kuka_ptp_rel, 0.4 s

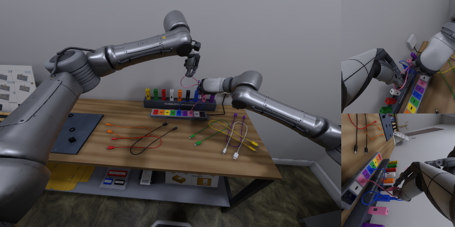R joints 53 57 -48 115 57 -39 -29, 716 -123 192, 71 11 -69, 2 98 19, 0, tips 17 40 133, 23 61 136, 7 49 68, -11 46 60. L joints 90 35 -63 91 71 -73 43, 719 -50 282, 0 0 -100, -83 56 0, 0, tips 19 -45 124, 19 -58 125, 7 -48 69, -11 -46 62. Torso joints 652. Base. Head 4 42. Camera 140 5 557, 74 6 -68, 7 -100 0

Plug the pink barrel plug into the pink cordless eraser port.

R: PTP_REL {A1 8.86, A2 -2.40, A3 -4.98, A4 -14.94, A5 11.64, A6 -2.25, A7 -14.50}
R: GRIP(0.4)
R: SET_thumb({thumb_x -1.0, thumb_y 0.5, thumb_z 0.0})
R: SET_index({index_x 0.0, index_y -1.3, index_z -0.5})
L: PTP_REL {A1 1.01, A2 -2.29, A3 0.12, A4 -6.45, A5 1.05, A6 0.95, A7 -4.08}
SET_base({forward 0.1, left 0.2, turn_left 0.01})
